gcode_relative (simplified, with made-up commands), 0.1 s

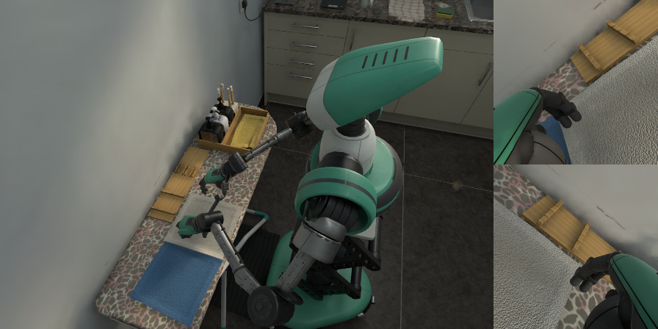R 482 2 828, 2 5 -100, 100 4 2, 65, tips 15 7 124, 23 87 125, 7 87 125, -10 40 66, -22 39 59. L 488 193 828, 1 -4 -100, -100 7 -2, 65, tips 15 -7 124, 24 -87 125, 6 -87 125, -10 -40 66, -22 -39 60. Base. Camera 78 674 1903, 23 -61 -76, -95 -30 -5

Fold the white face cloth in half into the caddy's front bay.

T1 G91 G1 X0.1 Y1.2 Z-1.5 A0.0 B0.0 C0.0 S65.6
T2 G91 G1 X0.2 Y0.6 Z-0.8 A0.5 B0.3 C-0.1 S65.1
